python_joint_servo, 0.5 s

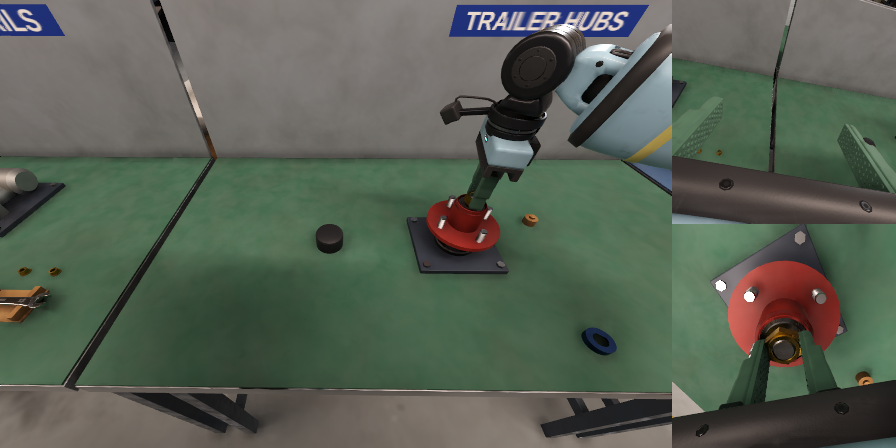R joints 127 40 -87 86 95 -99 151, 573 -242 136, 0 0 -100, 97 -25 0, 29. L joints 12 74 89 134 -83 92 27, 330 445 389, 92 -9 -38, -9 -100 2, 110. Torso joints 375. Base. Camera 207 1 429, 70 1 -71, 2 -100 0
right.servo_j([2.222, 0.693, -1.517, 1.499, 1.664, -1.721, 2.638])
right.gripper.move(0.029)
left.servo_j([0.214, 1.293, 1.560, 2.334, -1.456, 1.602, 0.477])
left.gripper.move(0.110)
torso.move(0.375)
base.move(0.000, 0.000, 0.000)

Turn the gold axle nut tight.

right.servo_j([2.221, 0.694, -1.512, 1.499, 1.664, -1.722, 2.578])
right.gripper.move(0.042)
